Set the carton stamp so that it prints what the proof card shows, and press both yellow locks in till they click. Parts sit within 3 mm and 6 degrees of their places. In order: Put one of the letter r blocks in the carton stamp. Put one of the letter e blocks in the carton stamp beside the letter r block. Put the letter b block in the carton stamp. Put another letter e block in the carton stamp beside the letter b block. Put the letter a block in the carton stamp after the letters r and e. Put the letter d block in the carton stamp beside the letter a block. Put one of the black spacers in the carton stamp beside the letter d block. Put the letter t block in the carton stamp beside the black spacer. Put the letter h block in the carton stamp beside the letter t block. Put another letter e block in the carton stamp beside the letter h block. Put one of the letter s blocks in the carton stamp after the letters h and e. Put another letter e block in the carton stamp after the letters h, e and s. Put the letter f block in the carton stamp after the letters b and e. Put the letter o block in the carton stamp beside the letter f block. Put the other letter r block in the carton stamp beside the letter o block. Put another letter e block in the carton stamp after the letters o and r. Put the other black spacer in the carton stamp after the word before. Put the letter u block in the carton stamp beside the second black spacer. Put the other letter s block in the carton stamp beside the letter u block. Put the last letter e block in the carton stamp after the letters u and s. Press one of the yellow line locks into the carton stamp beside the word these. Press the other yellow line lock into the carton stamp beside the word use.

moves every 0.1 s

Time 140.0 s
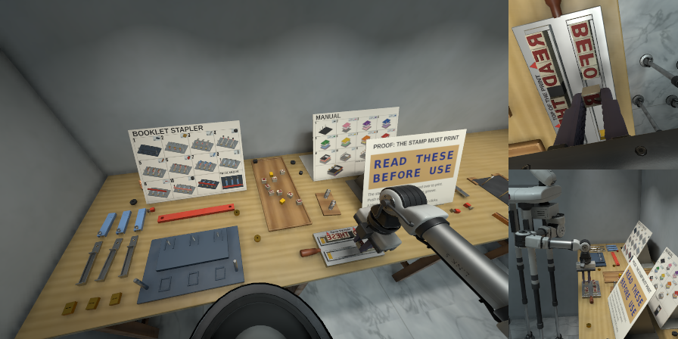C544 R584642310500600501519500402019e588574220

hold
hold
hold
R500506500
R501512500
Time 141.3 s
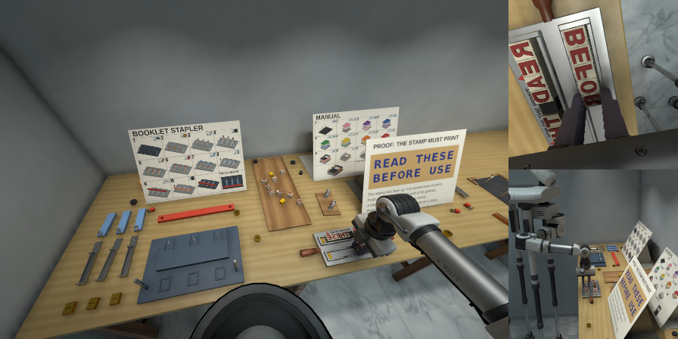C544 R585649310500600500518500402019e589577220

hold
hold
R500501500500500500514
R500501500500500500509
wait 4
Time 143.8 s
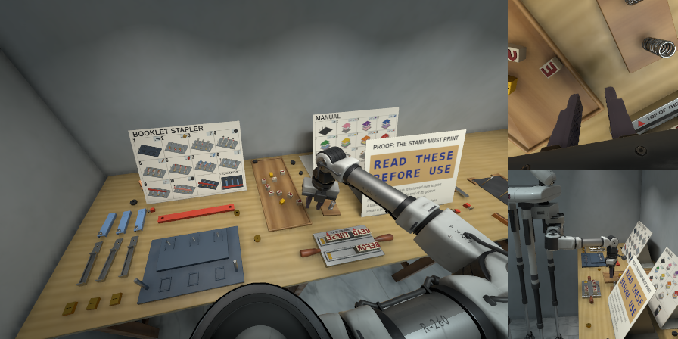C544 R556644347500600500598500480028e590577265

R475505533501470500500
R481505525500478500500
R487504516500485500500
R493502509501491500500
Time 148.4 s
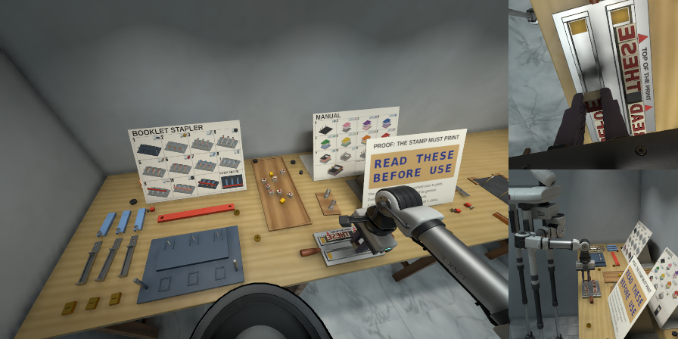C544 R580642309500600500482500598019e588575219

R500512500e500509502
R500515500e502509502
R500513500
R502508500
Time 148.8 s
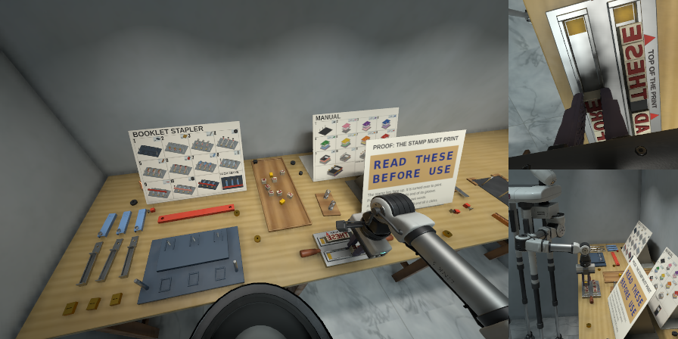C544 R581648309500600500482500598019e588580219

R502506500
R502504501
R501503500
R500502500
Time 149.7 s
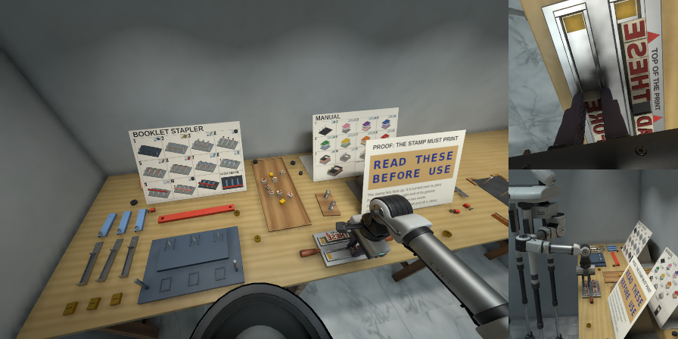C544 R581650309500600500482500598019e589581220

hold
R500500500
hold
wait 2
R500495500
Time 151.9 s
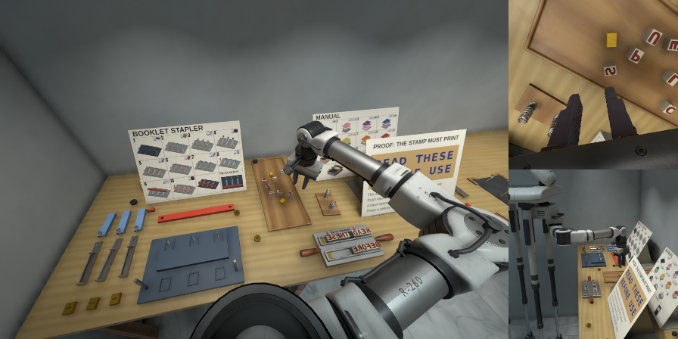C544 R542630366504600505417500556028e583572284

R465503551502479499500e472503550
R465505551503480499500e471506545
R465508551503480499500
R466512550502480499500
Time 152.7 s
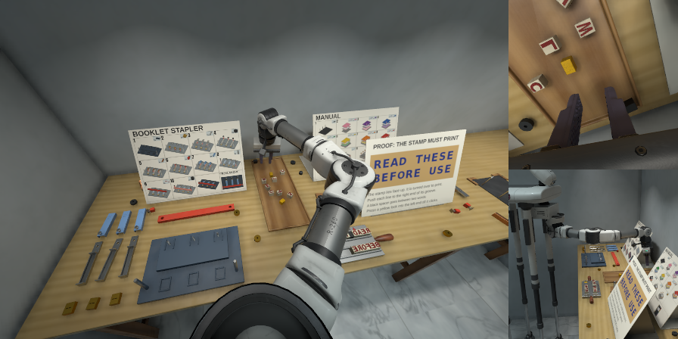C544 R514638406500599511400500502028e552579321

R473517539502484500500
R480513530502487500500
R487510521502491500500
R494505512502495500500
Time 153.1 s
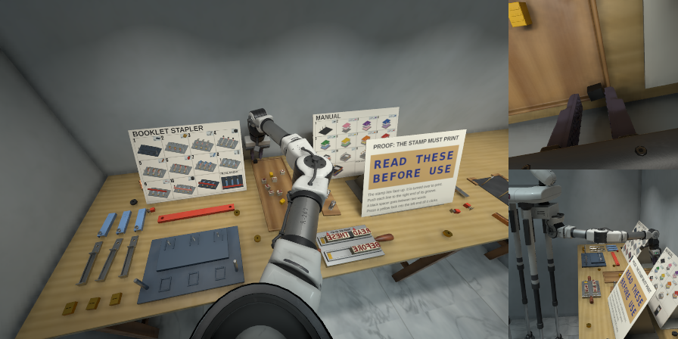C544 R503645421497599512402499479028e536583330

R497502507
R500501503
hold
hold
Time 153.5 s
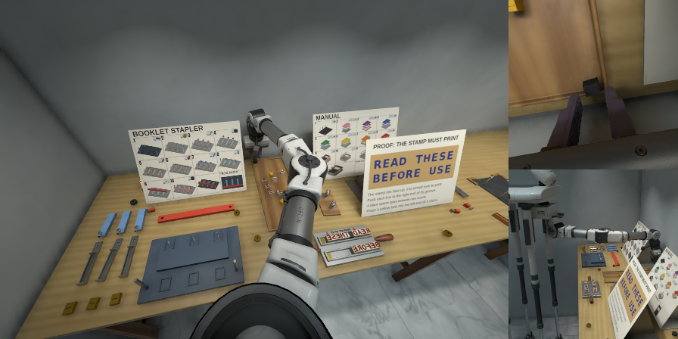C544 R502646423496599513403500477028e534583330

hold
R500506500
R501512500
R501515500
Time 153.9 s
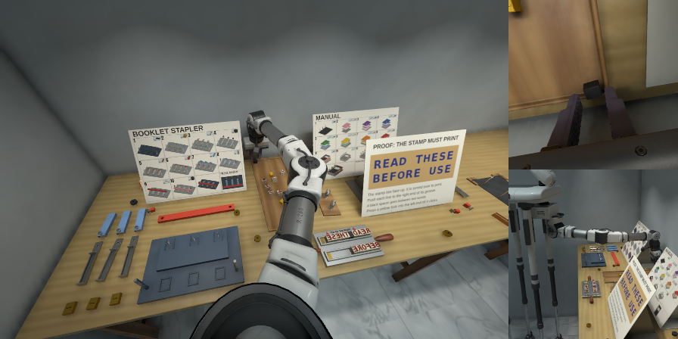C544 R502648423497599514403500477028e534585330

R501512500
R500508500
R500505500
hold
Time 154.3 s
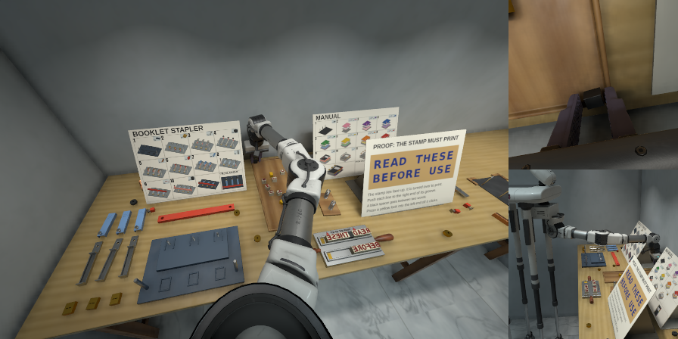C544 R502652423496599514403500477028e534587330

hold
R500500500500500499472
hold
hold
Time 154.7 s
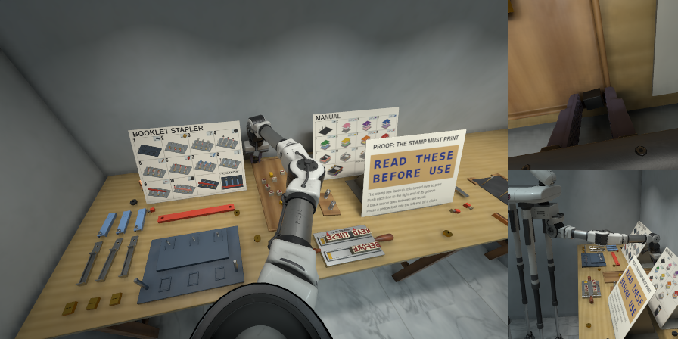C544 R502652423497599514403500477024e534587330

hold
hold
hold
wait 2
R500494500
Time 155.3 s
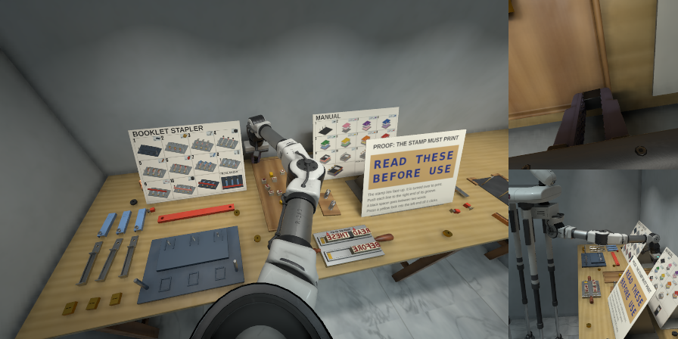C544 R502652423497599514403500477019e534587330

R500488500
R500483500
R501480498
R507481489500505501500
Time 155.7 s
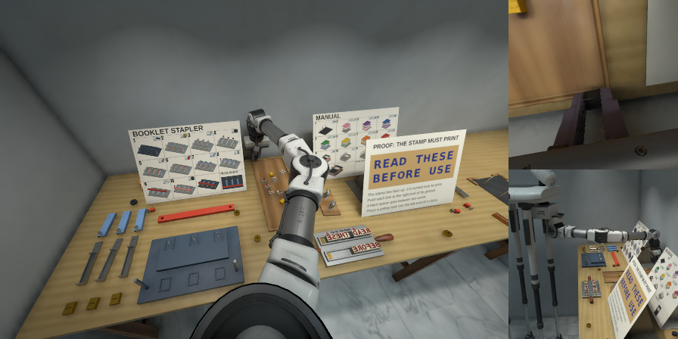C544 R503646423497599514403501477019e535583330

R515482477500510501500
R523480466500515500500
R527478459499518500500
R530478454499519501500
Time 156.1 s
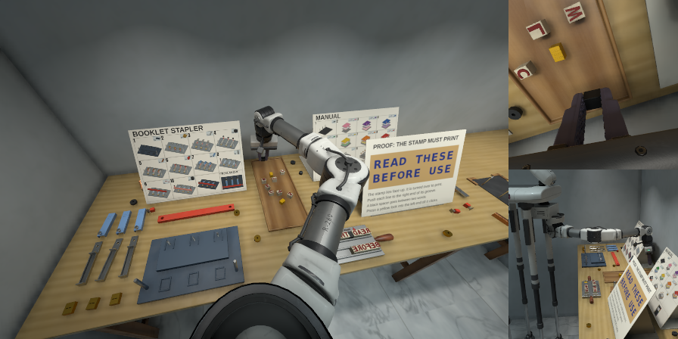C544 R513636407501599514400500501019e552577321

R531480452499520501500
R533483450499521500500e542491461
R533487449499521500500e538493460
R533492449499520500500
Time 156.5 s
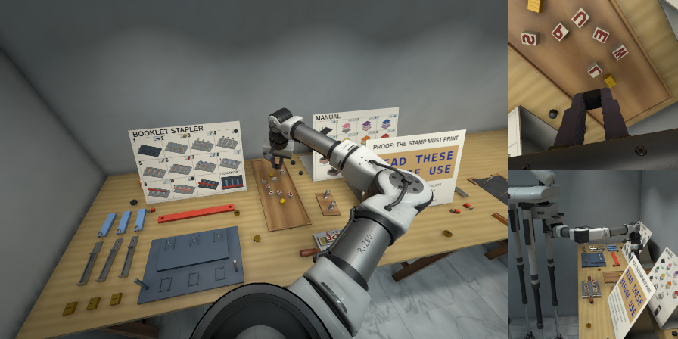C544 R526629386505599514405500530019e570573304

R534496448499520500500
R534498448499521501500
R534499448499521501500
R534500448499520500500
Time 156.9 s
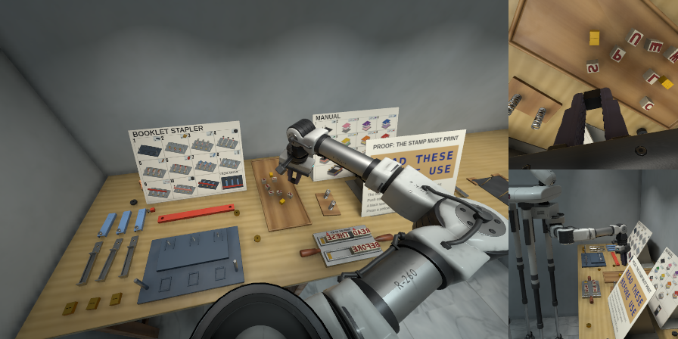C544 R541628364508599512418500557019e583570284

R534501448500520500500
R533503448500521500500
R533506448499521500500
R533510448499521500500
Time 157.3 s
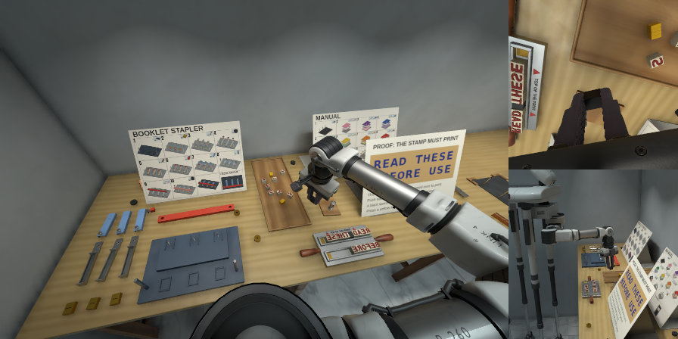C544 R555630342511599509439500579019e590569261

R533513449499520500500
R533515449500520500500e502510442
R532517451500520500500e498511445
R529518455499519500500
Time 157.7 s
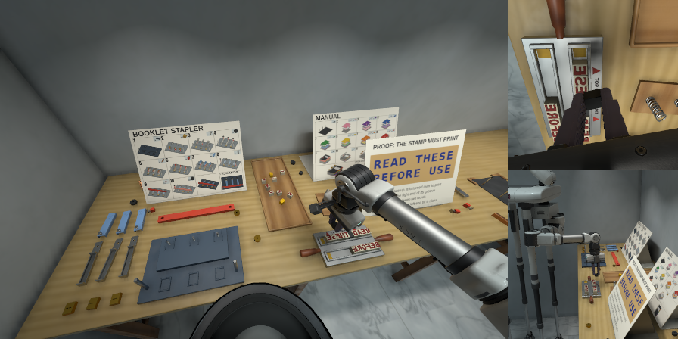C544 R567636323513599506461500592019e591572236

R525516460499516500500
R518512470500512500500
R513508480500509500500
R508505488500505500500
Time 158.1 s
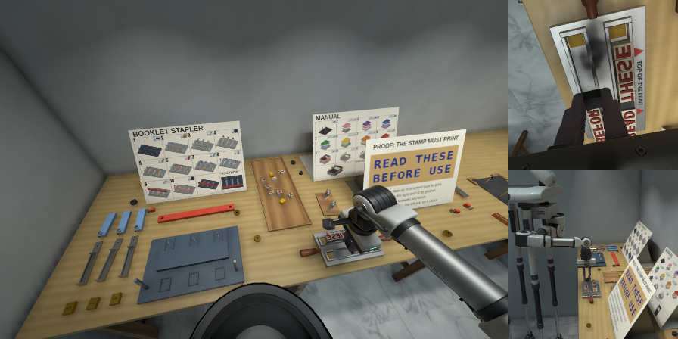C544 R576642309514599503481500598019e589574221

R504503494500503500500
R501501497
hold
hold
hold
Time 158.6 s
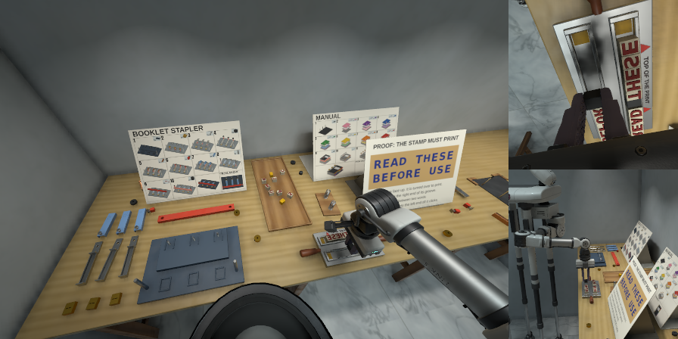C544 R576642308514599503482500598019e588574219

R500505500
R500511500
R500514501
R500513500
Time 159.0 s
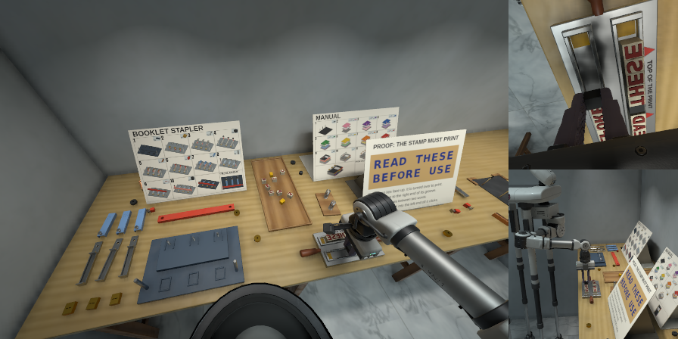C544 R576646308514599502482500598019e588576220

R501509500
R503506500
R502504501
R501503501
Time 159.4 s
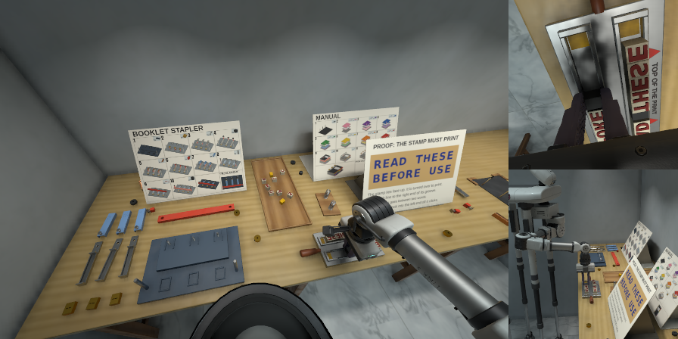C544 R577649308514599503482500598019e588577220

R500502500
hold
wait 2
R500500500500500500515
R500500500500500500509
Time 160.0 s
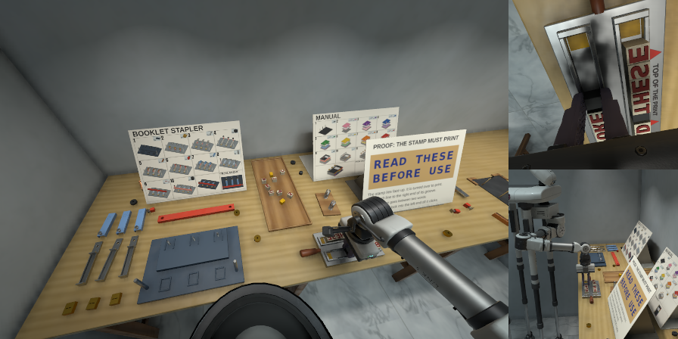C544 R577649308514599503482500598019e588577220

hold
hold
hold
hold
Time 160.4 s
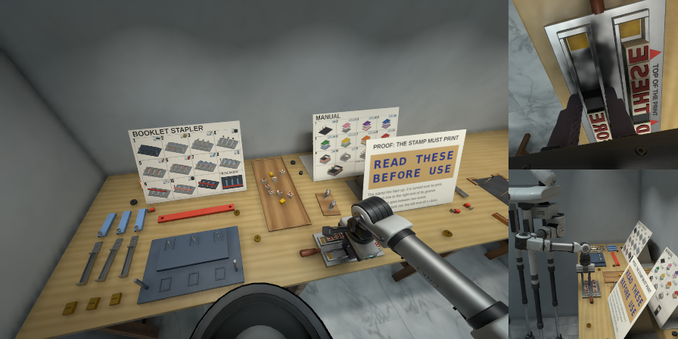C544 R577649308514599503482500598028e588577220

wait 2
R500496500
R500491500
R500487500
R499486502500501500500
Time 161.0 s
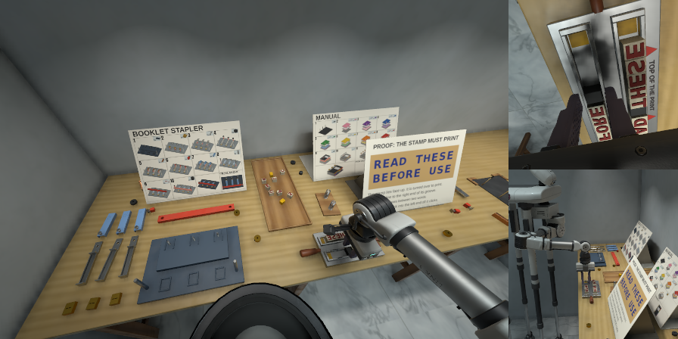C544 R577646308514599503482500598028e588576220

R490490511500507501500
R480494522500514502500
R470498531499521502500e510505548
R464499538500526502500e508508559
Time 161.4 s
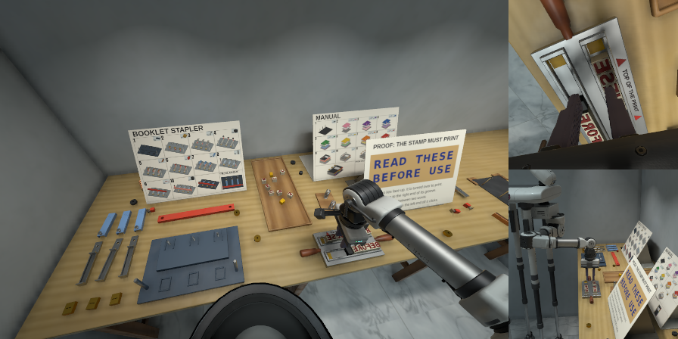C544 R569643316512599500501500600028e591575232

R461499542500528502500e505508562
R459499543501529503500
R459500543502529503500
R459501543502529502500
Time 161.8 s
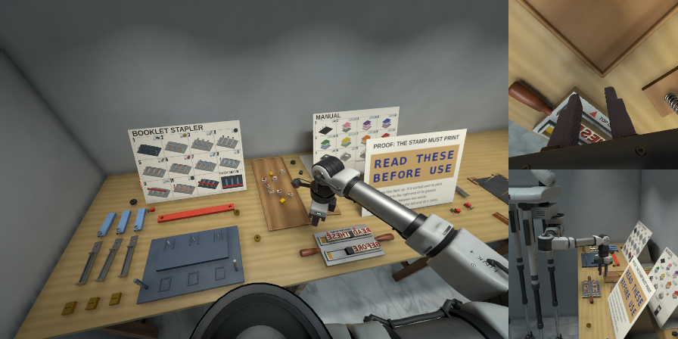C544 R552642335507600496542500591028e591578258

R459501543502530502500
R459500544502530502500
R460501544503529502500
R460502543503529502500
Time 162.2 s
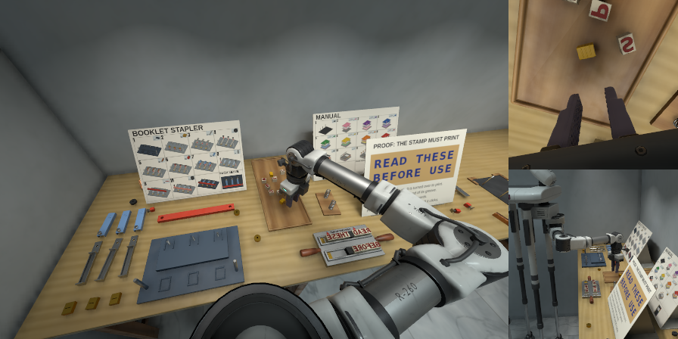C544 R537642351503600496573500568028e585580282

R463504540503527501500
R467505536503524501500e478508537
R476505527502518501500e483508526
R484504518502512500500e487506518
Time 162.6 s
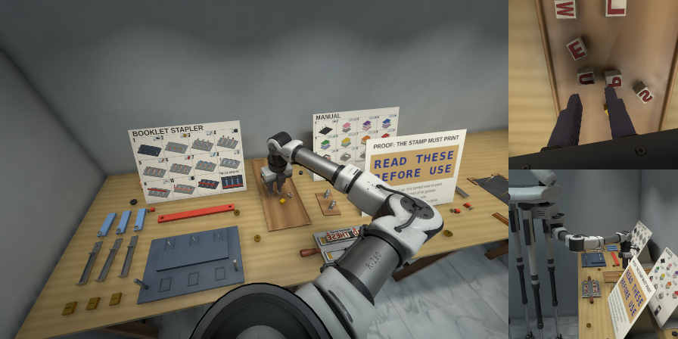C544 R521645368500600498594500534028e576583298

R491503511501507500500e494503508
R495502506501504500500
hold
hold
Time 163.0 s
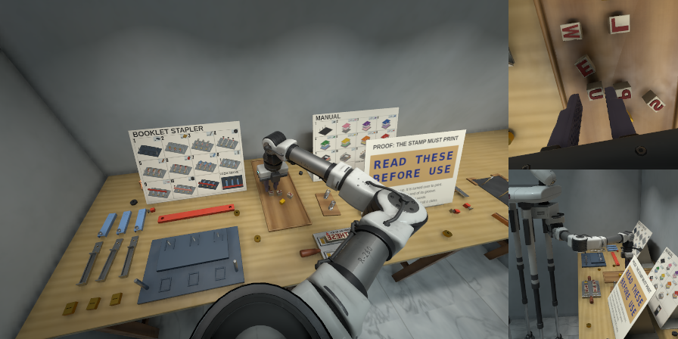C544 R518646372500600500596500527028e573585301

hold
hold
R500506500
R500513500
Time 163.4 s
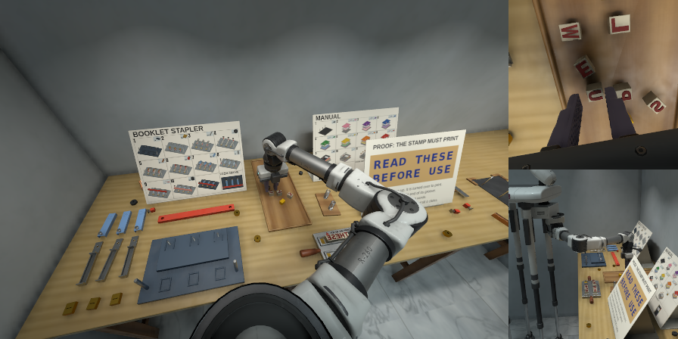C544 R518647372500600500596500527028e574585301

R500514500
R500512500
R500508499
R500505500
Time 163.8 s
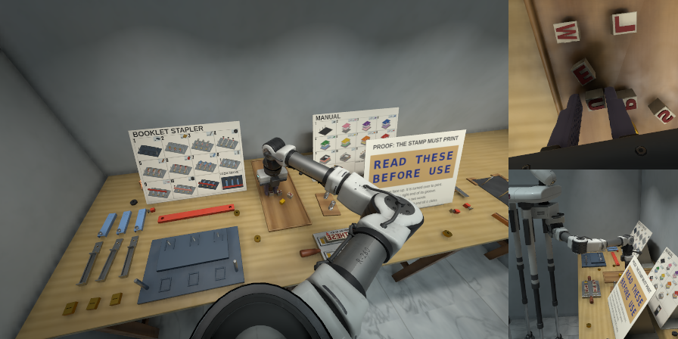C544 R518652372500600500596500527028e573587301

R500502500
hold
R500500500500500501472
hold
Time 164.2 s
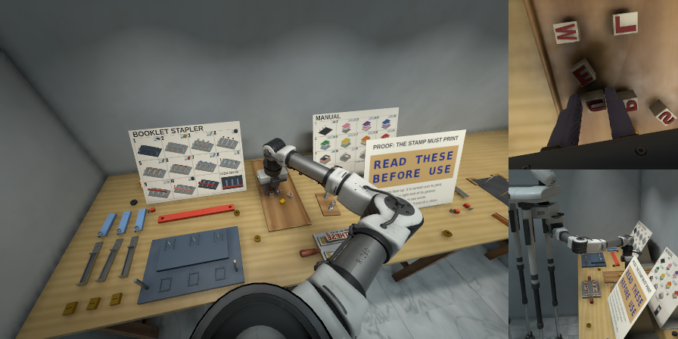C544 R518653372500600500596500527028e573588301

R500500500500500500500
hold
hold
hold
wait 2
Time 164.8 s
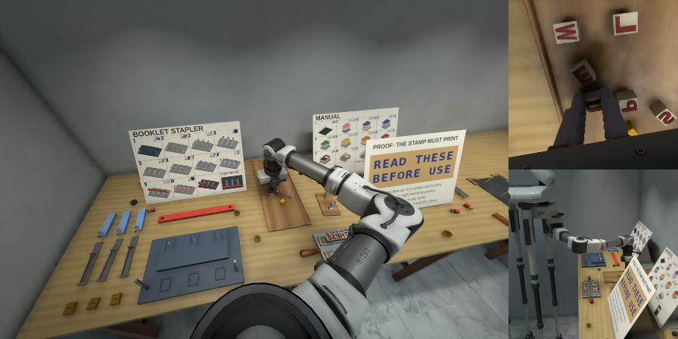C544 R518653372500600500596500527019e573588301

R500494500
R500488500
R500483500
R502481498500499500500
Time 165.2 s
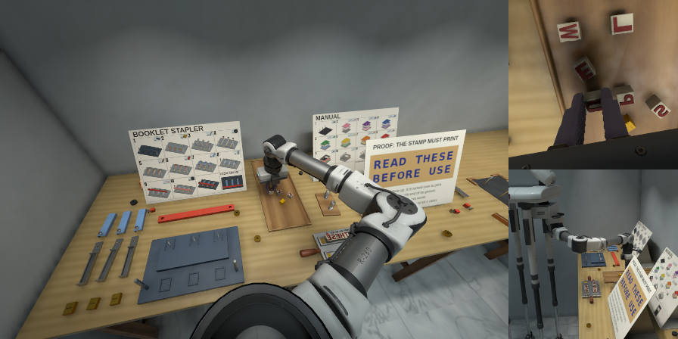C544 R518648372500600500596500527019e574586301

R509484489500493500500
R518489479500485500500
R527492468500479500500
R533493461499475500500
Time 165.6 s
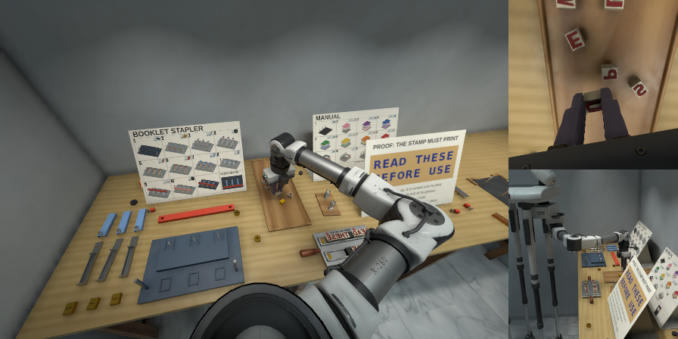C544 R523643365500600501591500541019e580582291

R536495458499472500500e524498451
R537497457499471500500e522500447
R537498456499470501500e519500443
R537499456499470500500e515499443
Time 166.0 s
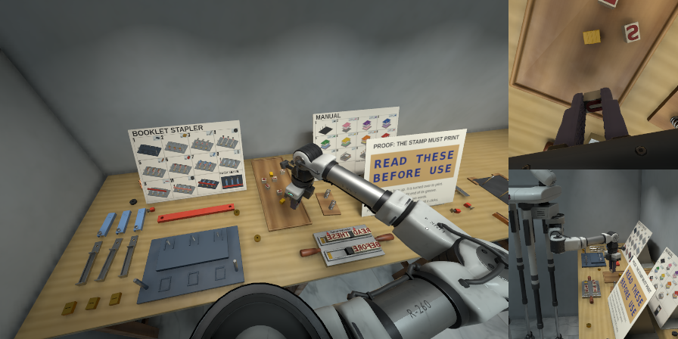C544 R541640345500600500563500578019e589581269

R538500456499471500500e511500440
R538501456499471500500
R537500456499471500500
R537500456500471500500
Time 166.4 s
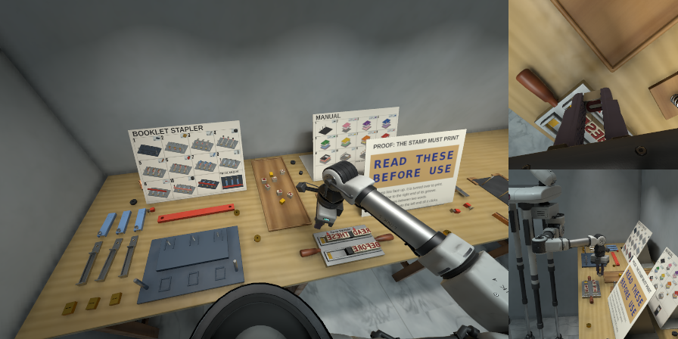C544 R557641326500600500524500597019e592581243

R534501459500473500500
R530502464499476500500
R523503473499481500500
R516503482499487500500
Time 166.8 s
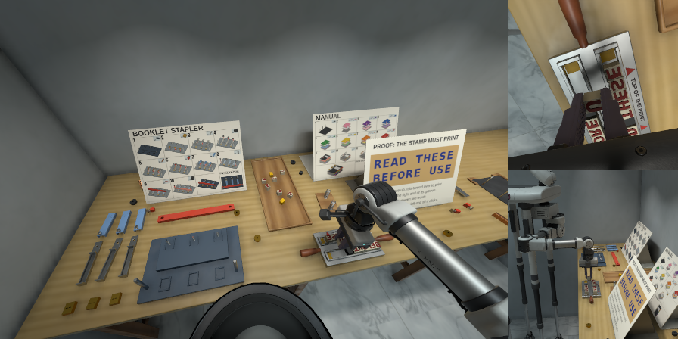C544 R570641311500600500489500599019e589580223

R510502490500493500500
R505501495500496500500
R502501497
hold
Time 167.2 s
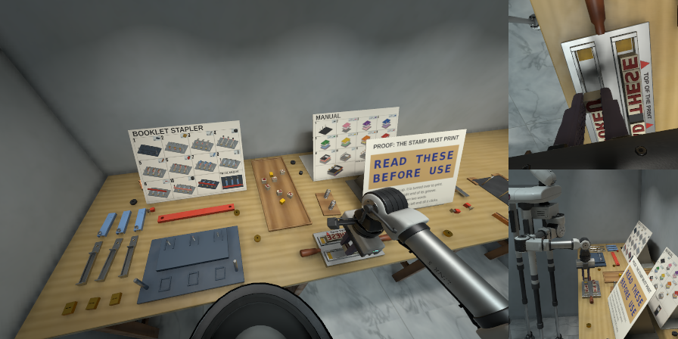C544 R572642307500600500482500598019e588580219

R500500500
hold
hold
R500506500
R500511500
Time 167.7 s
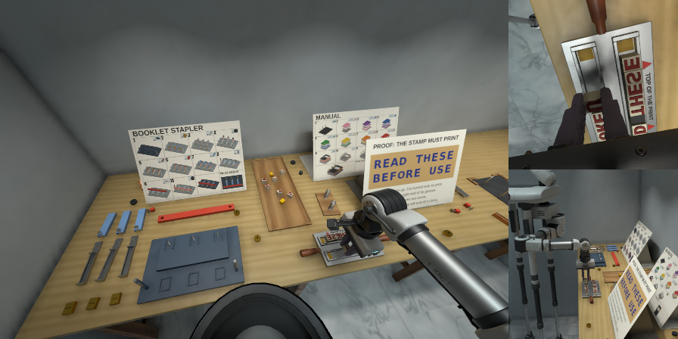C544 R572644307500600500482500598019e588581219

R500513501
R500513501e500509502
R501510500e500507499
R503506500e499504500
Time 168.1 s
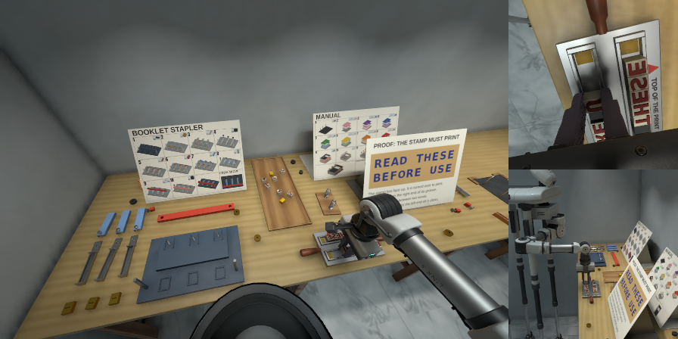C544 R573647308500600500482500598019e588582219

R502504501e500502499
R501503500e500500500
Re500502500
R500500500
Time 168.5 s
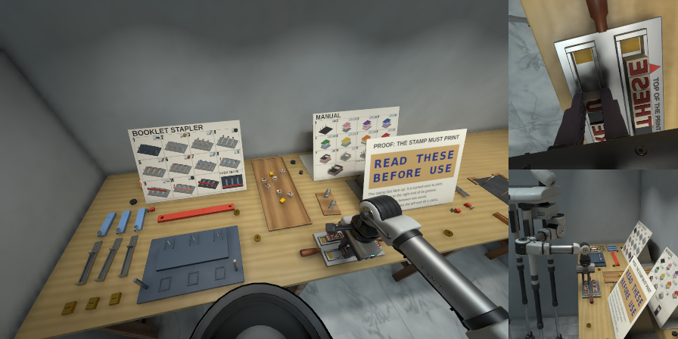C544 R573649308500600500482500598019e588584219

hold
hold
R500500500500500499514
R500500500500500499509
hold
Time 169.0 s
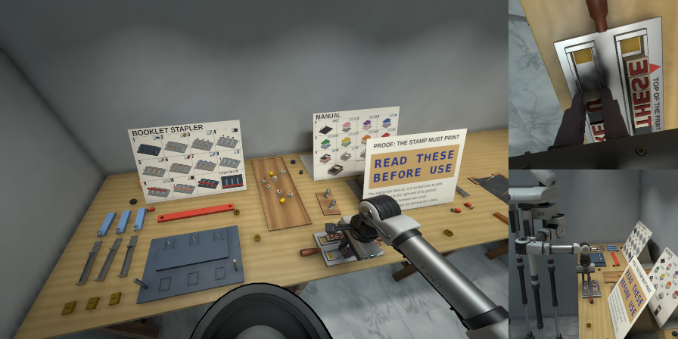C544 R573649308500600500482500598019e588584219

hold
hold
hold
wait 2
R500496500
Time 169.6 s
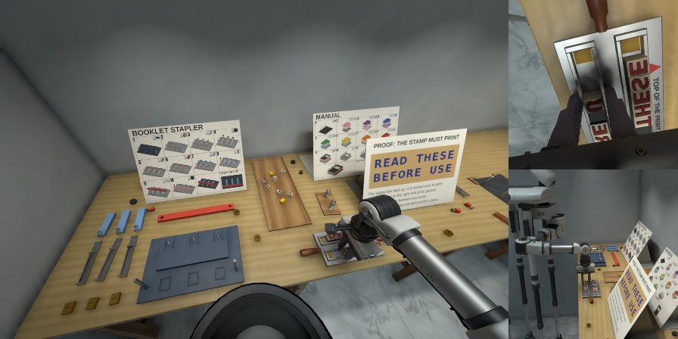C544 R573649308500600500482500598028e588583219

R500491500
R500487500
R499487502500502500500
R495490509500511501500
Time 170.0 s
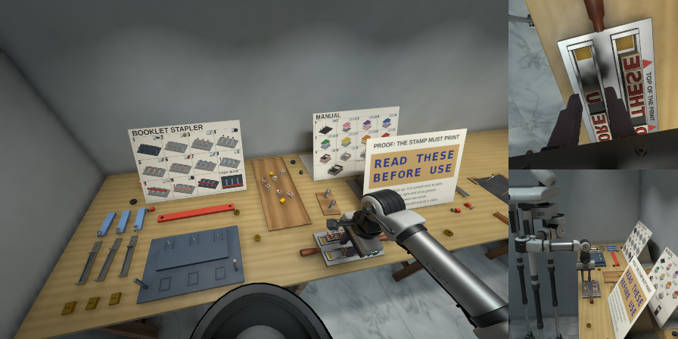C544 R573644308500600500485500599028e588581219

R490495518500521500500
R485497527500531500500
R482498533500537500500
R480498535500540500500
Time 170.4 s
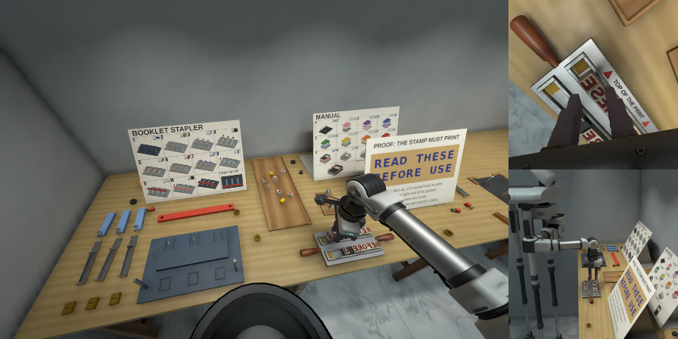C544 R566642320500600500531500595028e591580232

R479499536500542500500e504506543
R479500536501543500500e501508544
R480501537501543500500e499505544
R480501536500542499500e498503542
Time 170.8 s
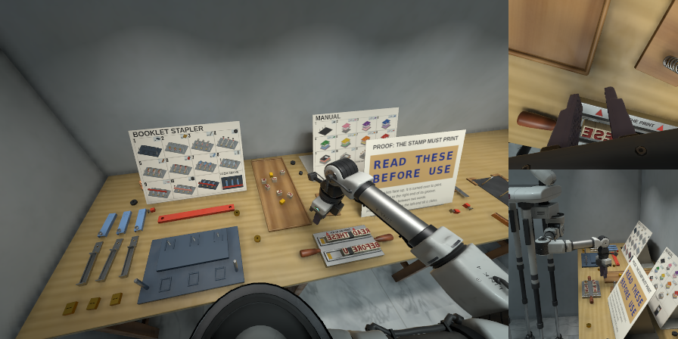C544 R557643336500600500581500558028e592583251

R479500536500542499500
R479499536501542500500
R479501537501543500500
R479502537501543500500
